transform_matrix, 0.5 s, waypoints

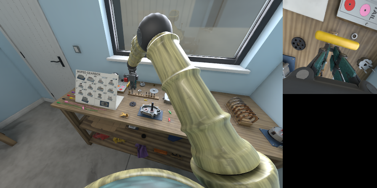R 907 -30 99, 1 0 -100, 93 -37 0, 14. Base. Camera 137 -11 618, 78 -10 -62, -13 -99 0
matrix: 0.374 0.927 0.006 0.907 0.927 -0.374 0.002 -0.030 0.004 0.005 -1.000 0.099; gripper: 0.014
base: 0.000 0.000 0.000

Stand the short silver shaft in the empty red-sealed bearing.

matrix: 0.374 0.927 0.008 0.869 0.927 -0.374 0.002 -0.044 0.005 0.006 -1.000 0.172; gripper: 0.000
